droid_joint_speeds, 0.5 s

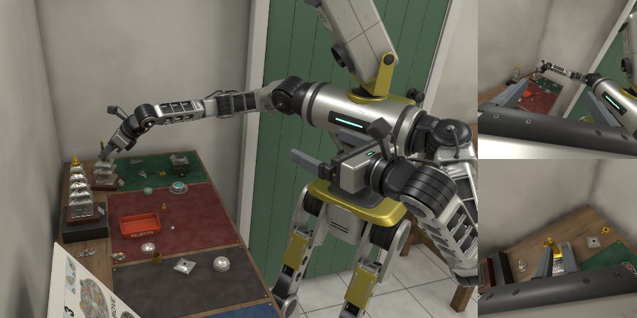R joints -21 65 27 86 -144 58 44, 392 -702 120, 44 -56 -70, -77 -63 1, 17. L joints 58 31 -20 92 -50 84 -35, 419 89 441, -25 -97 -7, -96 24 12, 110. Torso joints 423. Base. Camera 1032 393 750, -69 -56 -46, -65 76 6

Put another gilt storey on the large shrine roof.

[-0.01, 0.01, -0.04, -0.02, -0.01, -0.04, 0.04, 0.92, 0.01, 0.00, 0.00, 0.00, 0.00, 0.00, 0.01, 0.00, -0.003, 0.000, 0.000, 0.000]
